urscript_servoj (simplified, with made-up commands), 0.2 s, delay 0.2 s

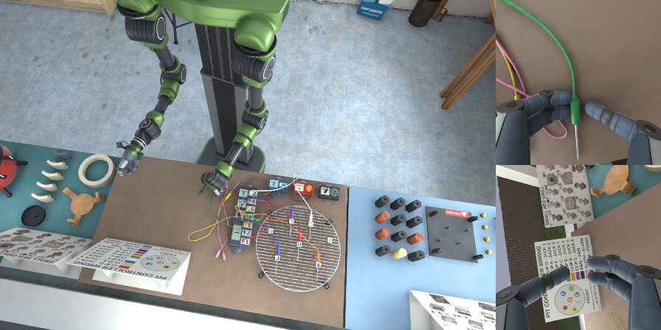R joints -12 -20 121 -69 -17 -121, 550 -200 1112, 81 -15 -57, -58 -7 -81, 22, tips 0 -20 129, 12 20 131, -12 19 131. L joints -7 -9 94 36 -91 79, 382 128 850, 2 6 -100, -28 -96 -6, 17, tips 0 18 128, 12 -17 130, -12 -16 131. Torso joints 778. Base. Camera 814 513 2389, -38 -16 -91, -39 92 0
right: servoj([-0.2028, -0.3420, 2.1042, -1.2114, -0.2904, -2.1182])
right: rq_move(211)
right: set_thumb([0.000, -0.020, 0.129])
right: set_index([0.012, 0.020, 0.131])
right: set_middle([-0.012, 0.019, 0.131])
left: servoj([-0.1173, -0.1519, 1.6387, 0.6267, -1.5950, 1.3851])
left: rq_move(221)
left: set_thumb([0.000, 0.018, 0.128])
left: set_index([0.012, -0.017, 0.130])
left: set_middle([-0.012, -0.016, 0.131])
set_torso([0.778])
set_base([0.000, 0.000, 0.0000])

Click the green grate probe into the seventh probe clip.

right: servoj([-0.2045, -0.3402, 2.1045, -1.2065, -0.2928, -2.1243])
right: rq_move(210)
right: set_index([0.012, 0.021, 0.131])
left: servoj([-0.1175, -0.1519, 1.6212, 0.6175, -1.5816, 1.3766])
left: rq_move(242)
left: set_thumb([0.000, 0.013, 0.130])
left: set_index([0.012, -0.010, 0.130])
left: set_middle([-0.012, -0.009, 0.131])
set_base([0.000, 0.000, 0.0002])
